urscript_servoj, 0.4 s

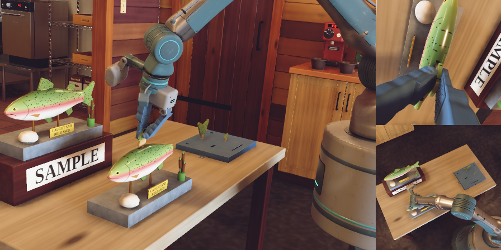R joints -27 42 92 -22 40 147, 620 231 194, 22 -17 -96, 95 -21 25, 5. Torso joints 270. Base. Camera 218 1286 547, 25 -93 -27, -96 -28 8
servoj([-0.4707, 0.7381, 1.6092, -0.3893, 0.7064, 2.5598])
rq_move(242)
set_torso([0.270])
set_base([0.000, 0.000, 0.0000])

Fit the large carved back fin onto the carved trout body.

servoj([-0.4728, 0.7464, 1.6133, -0.3951, 0.6951, 2.5691])
rq_move(255)
set_base([0.000, 0.000, -0.0001])
